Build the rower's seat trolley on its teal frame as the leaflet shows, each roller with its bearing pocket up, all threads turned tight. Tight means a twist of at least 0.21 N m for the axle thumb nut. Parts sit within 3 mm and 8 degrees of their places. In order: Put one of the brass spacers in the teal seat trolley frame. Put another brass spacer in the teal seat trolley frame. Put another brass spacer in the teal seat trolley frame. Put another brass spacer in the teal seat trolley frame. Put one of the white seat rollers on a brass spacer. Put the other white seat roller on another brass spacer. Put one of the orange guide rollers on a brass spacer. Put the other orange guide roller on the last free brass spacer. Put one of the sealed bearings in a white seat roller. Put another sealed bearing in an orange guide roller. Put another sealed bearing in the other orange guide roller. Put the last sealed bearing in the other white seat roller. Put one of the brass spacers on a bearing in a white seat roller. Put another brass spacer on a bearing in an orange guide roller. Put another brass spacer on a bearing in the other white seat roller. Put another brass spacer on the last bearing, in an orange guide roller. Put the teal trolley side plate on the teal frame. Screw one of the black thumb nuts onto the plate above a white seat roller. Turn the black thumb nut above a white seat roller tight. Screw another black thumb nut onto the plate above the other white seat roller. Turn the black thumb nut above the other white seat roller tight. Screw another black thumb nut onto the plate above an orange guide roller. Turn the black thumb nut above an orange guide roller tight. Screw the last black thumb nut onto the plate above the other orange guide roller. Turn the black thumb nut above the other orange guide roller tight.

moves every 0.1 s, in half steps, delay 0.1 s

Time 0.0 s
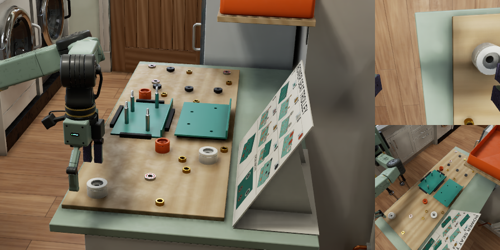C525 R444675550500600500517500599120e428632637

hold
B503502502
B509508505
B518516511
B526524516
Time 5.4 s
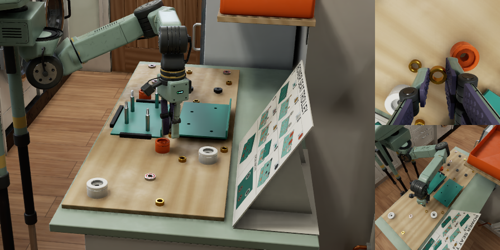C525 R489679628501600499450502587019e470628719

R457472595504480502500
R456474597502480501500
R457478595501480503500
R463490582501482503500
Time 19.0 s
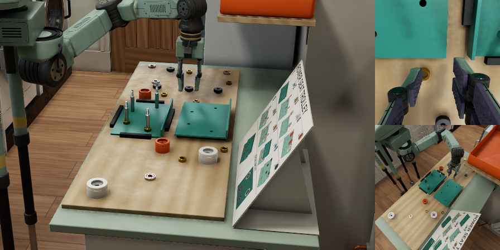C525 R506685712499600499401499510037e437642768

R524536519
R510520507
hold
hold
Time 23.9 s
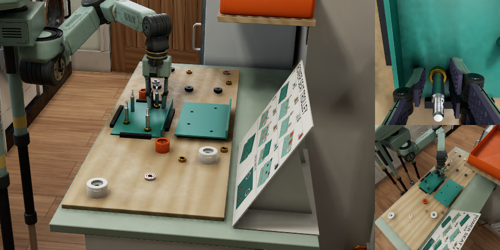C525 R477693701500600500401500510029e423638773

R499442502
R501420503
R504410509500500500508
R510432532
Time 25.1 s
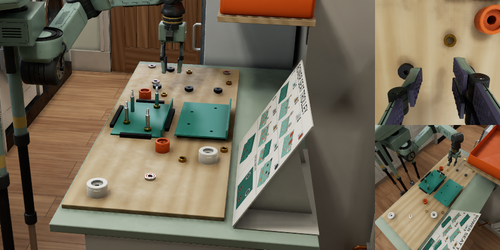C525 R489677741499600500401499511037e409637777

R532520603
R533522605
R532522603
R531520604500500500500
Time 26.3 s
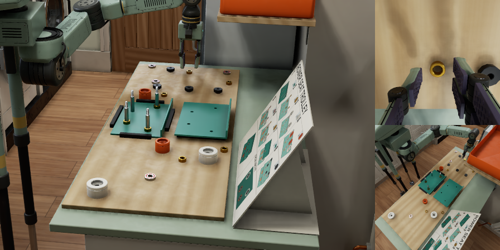C525 R502689784499600500401499511037e414646778

R500500500
hold
R500510500501502498500
R499522502
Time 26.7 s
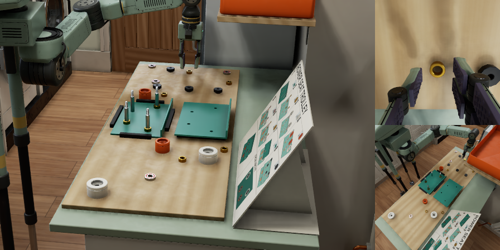C525 R502690784500600500401500511037e414646778

R499524502
R502520501500500500473
R500512500
R500506500
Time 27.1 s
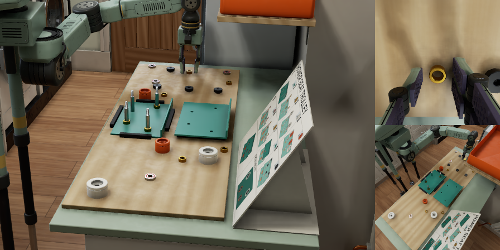C525 R502694784500600500401500512030e413648779

hold
hold
hold
R497476492
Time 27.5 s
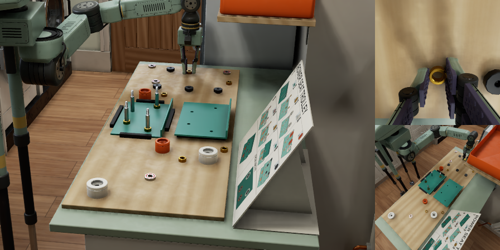C525 R502694784500600500401500511019e413648779

R490454481
R478454457
R467464430
R459474415e459456496
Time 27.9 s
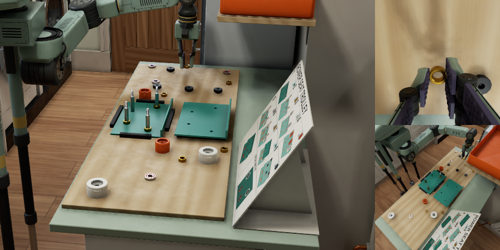C525 R498686775501600501401501511019e409644779

R455480409e461450493
R454482403
R456482404
R456484407
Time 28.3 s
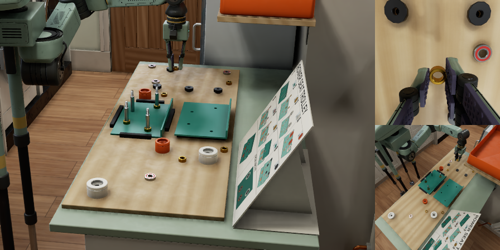C525 R488682755501600501401501511019e402636778

R455484406
R455482406
R456482407e502490496
R455482406e508494497
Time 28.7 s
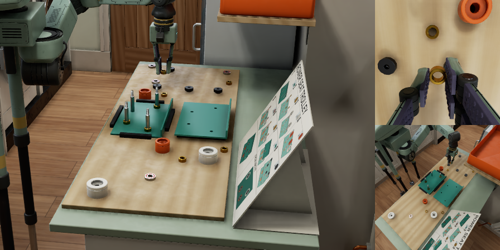C525 R478678735501600501401501511019e399632777

R454484403e511482492
R456484404
R454482403
R454484403e530480486
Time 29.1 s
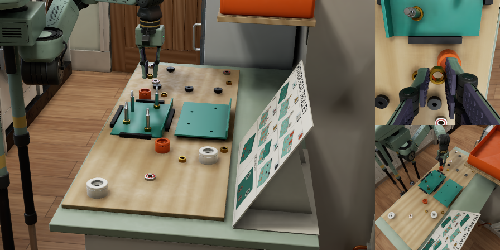C525 R468674714501600501401501511019e402626774

R458486408e548498491
R462492421e556510493
R470500437e543502491
R483506464
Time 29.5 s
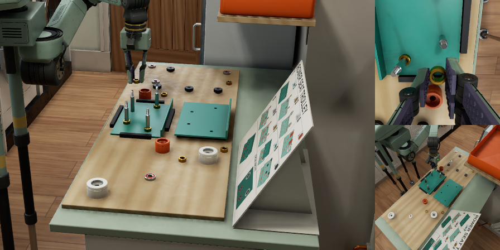C525 R460672697500600501401500511019e412626772

R494508486
hold
hold
hold
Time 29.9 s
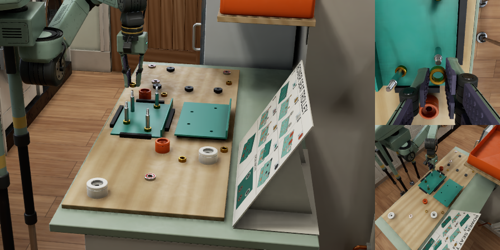C525 R459674695500600500401500511019e412626772

R498508490
R499518481
R499526486
R498530495e518524505
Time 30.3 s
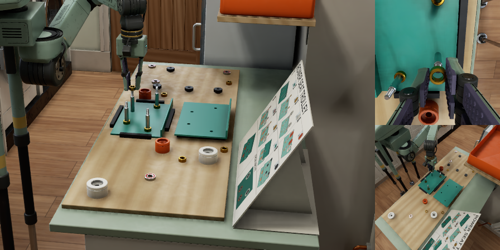C525 R459677693500600500401500511019e415625771

R500532500e526544511
R500536500e522540509
R500546500
R500552500
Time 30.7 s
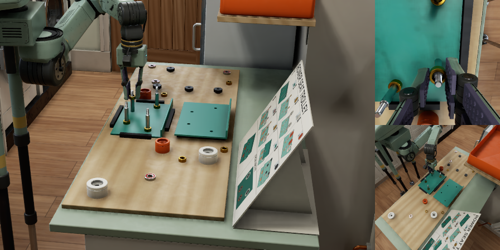C525 R458685693500600500401500511019e419633773

R500546500
R500534500500500500500
R500518500
hold
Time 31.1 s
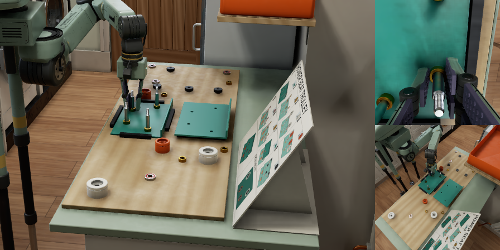C525 R459693693500600500401500511019e420636774

R500500500
hold
R500500500500500500510
hold
hold
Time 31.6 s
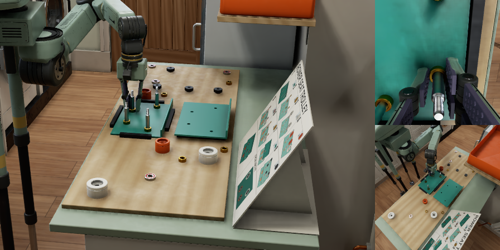C525 R458693693500600500401500511024e419636774

hold
R500496500
R500472500
R500444500
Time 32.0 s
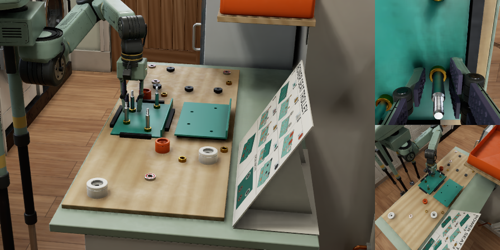C525 R459691693500600500401500512029e419635774

R499422497
R499412488500500500537
R497430462
R494460434e560464459
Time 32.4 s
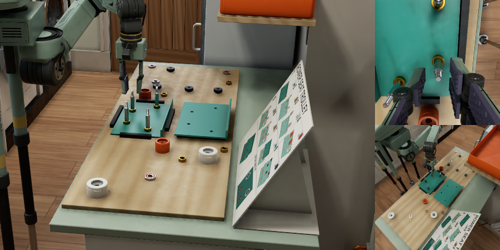C525 R458674689501600500401501511033e421627770

R493484410e592480447
R492496396e611494434
R492500392e616500421
R492502394e607502414
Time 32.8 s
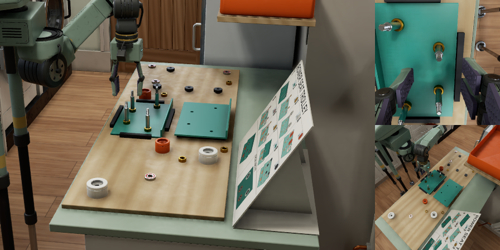C525 R456672668500600501401500511066e443624756

R492504394e600508406
R492506392e596516395
R491510393e581512394
R491512393498498499500e562500390
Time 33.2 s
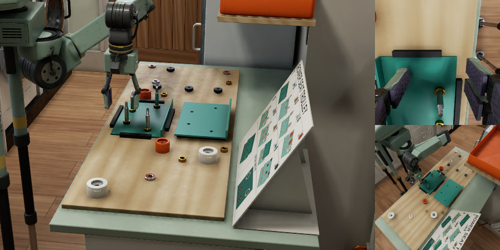C525 R454673644500600501401500511066e463626733

R492512394e556512389
R491510393e545512388
R492510394
R492510394e526510391
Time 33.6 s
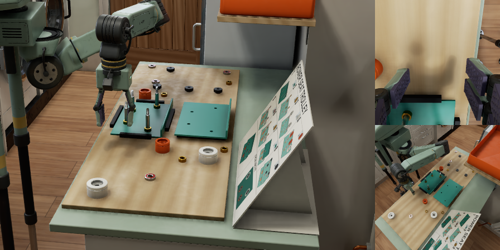C525 R452676621500600501401500510066e472626708

R492512394e525528389
R492514392e513520389
R492512394
R492510394
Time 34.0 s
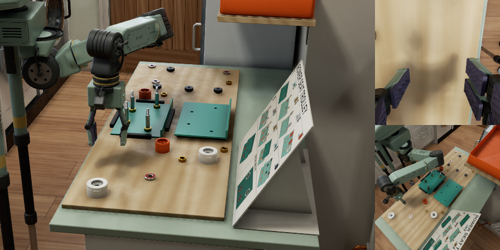C525 R450678598500600501401500510066e475630683

R493510392
R495512398
R496518414
R496522435
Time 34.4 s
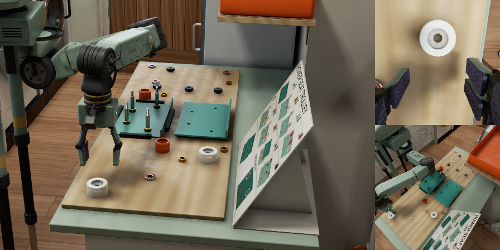C525 R448681577500600501401500510066e470631663

R501520464
R502516488
hold
hold
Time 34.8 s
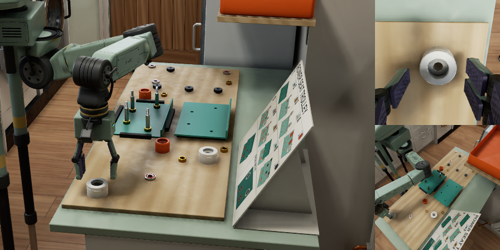C525 R448684572500600501401500510066e470633659

hold
R501516498
R499532497499500502500
R498534499
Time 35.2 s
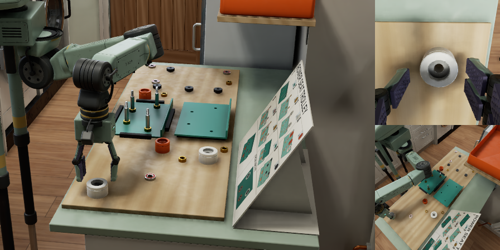C525 R448689571500600500401499511066e470634659

R500524500500500500473
R500514500
R498508499
hold
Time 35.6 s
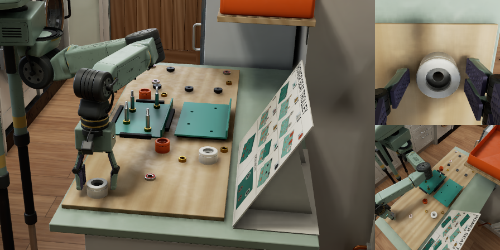C525 R447691571500600500401500511066e471636659

R500500500
hold
hold
hold
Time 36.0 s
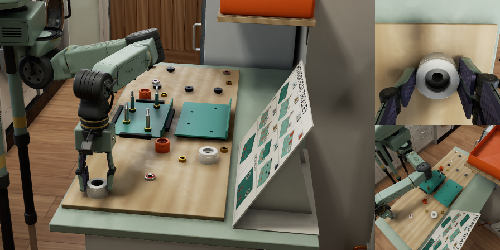C525 R447691571500600500401500511049e471636659

hold
R503476508
R506454519
R511452547
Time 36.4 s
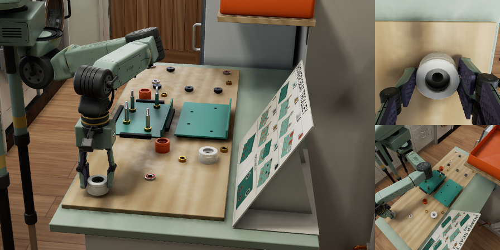C525 R448687573500600500401500510049e471634661

R518462573
R526472588
R527478595
R526480600
